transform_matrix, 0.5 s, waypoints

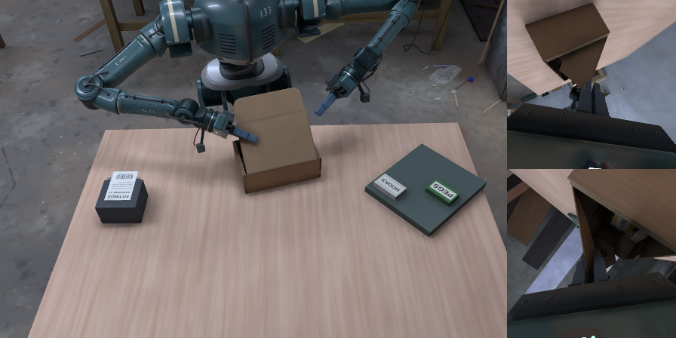R 401 -49 925, 39 84 -38, -65 -4 -76, 9. L 368 163 957, 41 -79 -45, 77 4 64, 3. Base. Camera 1448 -194 1896, -69 9 -72, 20 98 -6
right matrix: 0.650 -0.653 0.388 0.401 -0.541 -0.040 0.840 -0.049 -0.534 -0.756 -0.379 0.925; gripper: 0.009
left matrix: 0.493 0.768 0.410 0.368 0.606 0.035 -0.795 0.163 -0.625 0.640 -0.448 0.957; gripper: 0.003
base: 0.000 0.000 0.000

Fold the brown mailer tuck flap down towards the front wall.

right matrix: 0.651 -0.652 0.390 0.401 -0.536 -0.030 0.844 -0.049 -0.538 -0.758 -0.369 0.926; gripper: 0.005
left matrix: 0.285 0.891 0.353 0.363 0.729 0.039 -0.684 0.103 -0.623 0.452 -0.638 0.998; gripper: 0.000
